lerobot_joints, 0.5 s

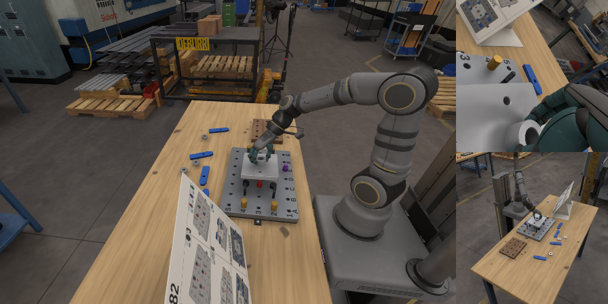R joints 50 1 6 122 45 54 -100, 375 -153 108, 0 0 -100, 86 50 0, 30, tips 14 16 105, 15 58 105, 4 60 106. Torso joints 506. Base. Camera 408 481 633, 11 -78 -61, -99 -13 -1
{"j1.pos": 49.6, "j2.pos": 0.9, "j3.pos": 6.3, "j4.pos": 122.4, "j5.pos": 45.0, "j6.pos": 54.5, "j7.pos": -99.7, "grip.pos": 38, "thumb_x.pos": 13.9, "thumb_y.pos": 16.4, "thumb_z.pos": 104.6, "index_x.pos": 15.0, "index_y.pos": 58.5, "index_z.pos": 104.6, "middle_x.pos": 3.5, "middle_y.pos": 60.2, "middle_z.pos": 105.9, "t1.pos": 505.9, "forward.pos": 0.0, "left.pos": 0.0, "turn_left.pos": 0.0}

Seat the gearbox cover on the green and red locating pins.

{"j1.pos": 49.8, "j2.pos": 1.0, "j3.pos": 6.0, "j4.pos": 123.5, "j5.pos": 45.9, "j6.pos": 53.7, "j7.pos": -101.2, "grip.pos": 19, "thumb_x.pos": 16.5, "thumb_y.pos": 55.1, "thumb_z.pos": 87.5, "index_x.pos": 17.0, "index_y.pos": 33.8, "index_z.pos": 94.5, "middle_x.pos": 4.0, "middle_y.pos": 43.5, "middle_z.pos": 99.3, "t1.pos": 506.2, "forward.pos": 0.0, "left.pos": 0.0, "turn_left.pos": 0.0}
